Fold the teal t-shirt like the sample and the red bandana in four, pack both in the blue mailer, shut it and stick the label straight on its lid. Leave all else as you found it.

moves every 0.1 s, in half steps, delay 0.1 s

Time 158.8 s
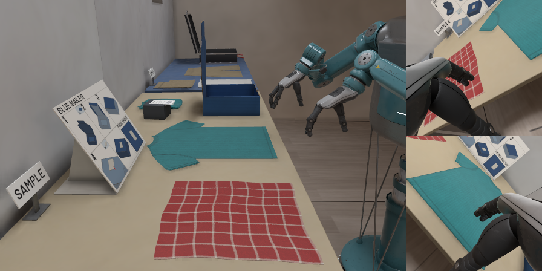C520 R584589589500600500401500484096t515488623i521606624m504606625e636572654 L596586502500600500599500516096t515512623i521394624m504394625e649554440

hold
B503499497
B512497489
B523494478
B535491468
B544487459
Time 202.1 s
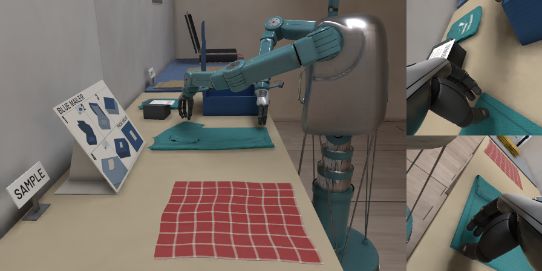C520 R566615619500600500479500402024t515527624i521566625m504566625e588521695 L479615643500600500554500416024t515473624i521433625m504433625e533555564

R500506500 L500508500
R500516497 L499518501
R500526494501500499500 L499528504499500501500
R500528494 L497530503
R498524496 L499524501
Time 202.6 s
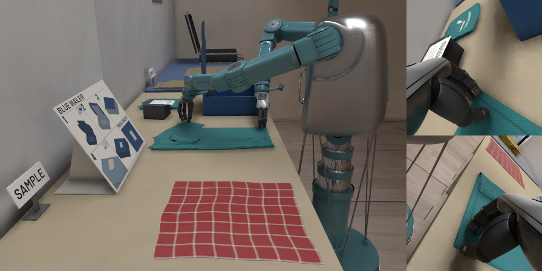C520 R566619618500600500479500402024t515527624i521566625m504566625e588524694 L479619643500600500554500416024t515473624i521433625m504433625e534556566

R500514497 L499514501
R500508500 L500512500
L501512499499500499500i500499501
L501510499
Ri500502501m500502501 Lt500499500
Ri500503501 L501508499i500498501m500500501
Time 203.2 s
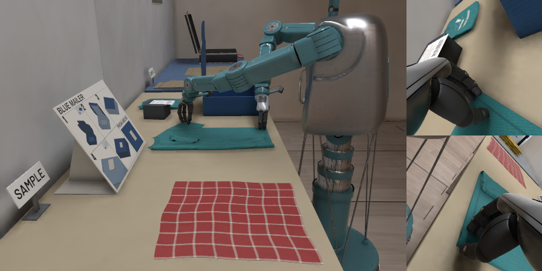C520 R566621618500600500479500402022t515527624i521564625m504565625e587526693 L478621643499600500554500416024t515473624i521435625m504434625e535556569

hold
Rm501503501 Li500497501
Ri500504501
Li500496501
hold
R499506501t501503499i500501500m499501500 L501510496t500497500i500501500m500501500
Rt501507499i500497500m499499500 Lt500493499i500504499m500503499
R499504499t501512497i500494498m500497499 L503508494t501489497i500508498m500504498
R497504497t502518495i500489497m500494499 L504508493t501485496i500510497m500506498
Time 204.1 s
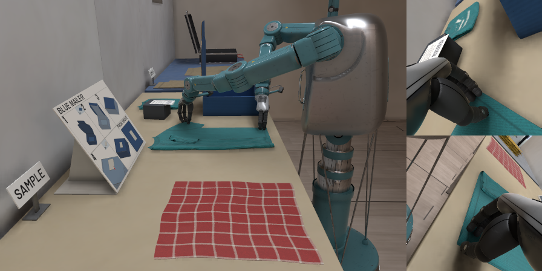C520 R566621618500600500479500402018t515531624i521563625m504565625e587526693 L478621643499600500554501416018t515470624i521437625m504436625e535557568

R498506496t502522492i499485495m500492498 L505508494t502483494i500511496m500506498
R500504497i499489496m500494498 L503506494t501486495
R500504497t502515493i499489496m500495498 L503506494t502486494i499509497m500505499
R500504497t502514494 L503506494m500504499
R498504496t502517492i500487495m500496499 L503508494t502484493i499512496m500505499
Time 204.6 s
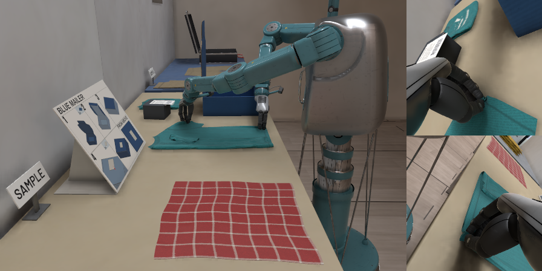C520 R566621617500600500479500402000t516543621i520557623m504556622e586527692 L479621642499600500554500416000t516458621i521444623m504443623e535557567

R498506496t502516493m500497500 L503508494t502483493i500513495m500504499
R500506497t502518492i500486495 L503510494t503482492i500514495m500505499
Rt503519492i499485495m500498500 L503510494t502481491i499515494
R500506500t503519491m500497499 Lt502481491i498516494m500505498
Rt503520491i499485494 Lt502480491
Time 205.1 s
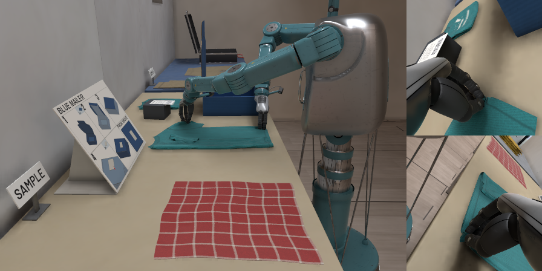C520 R565621616500600500479500402000t515543621i521556624m504553622e586527692 L480621642499600500554501416000t516457621i521444624m504447623e534558565

Ri499484493m500497499 Li499517493
Rt504521490m500498500 L500510494t503479491m501505498
hold
R499506501t505521490 L501510496t503479490i499518492
Ri501483493m501498499 Lm500506498
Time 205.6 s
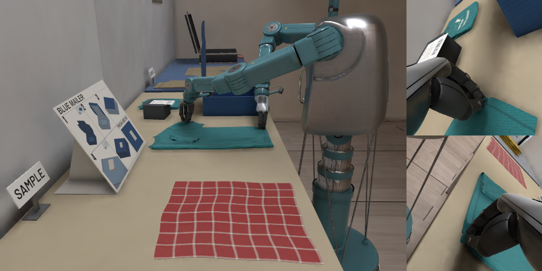C520 R566621615500600500479500402000t513544621i518556624m504551622e586527691 L480621642499600500554501416000t516457622i522444624m504447623e534558565

Lt502479490
R500506503 Lt502482491i494509496
L500506497
Rt506522490 Li495510496
Li499514494m501507497
